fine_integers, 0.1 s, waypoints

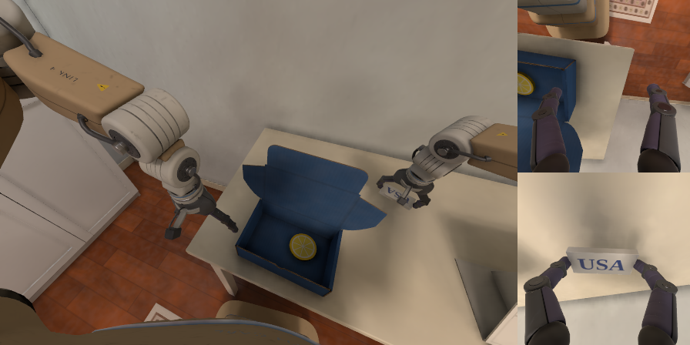R 580 -346 844, 30 -17 -94, 52 85 1, 94, tips 0 -58 146, 0 53 147. L 314 200 921, 7 0 -100, 0 100 0, 126, tips 0 75 146, 0 -74 147. Base. Camera 121 18 1370, 65 15 -75, 22 -98 0
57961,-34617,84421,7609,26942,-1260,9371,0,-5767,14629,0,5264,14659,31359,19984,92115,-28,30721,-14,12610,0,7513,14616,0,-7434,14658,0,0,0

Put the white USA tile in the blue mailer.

46995,-32853,85352,6503,27743,-921,7875,0,-3593,14632,0,2223,14373,31325,19940,92135,-66,30669,-90,12610,0,7521,14642,0,-7425,14665,-21,24,2
